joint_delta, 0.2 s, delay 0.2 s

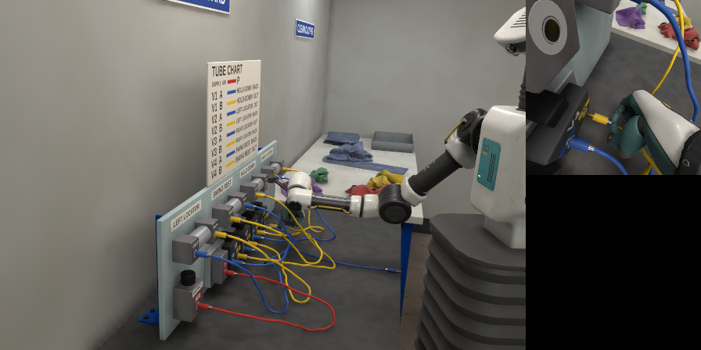R joints 28 24 63 -7 -81 109, 516 -530 880, 38 7 -92, -34 -92 -21, 0, tips 16 39 107, 19 52 109, 7 46 62, -10 43 56, -22 42 51. Torso joints 425. Base. Camera 596 1033 1510, -1 -96 -26, -100 0 3

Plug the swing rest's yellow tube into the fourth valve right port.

R522496465493515495500t505525481i506477480m500500500r500500500l500501500 B500500500
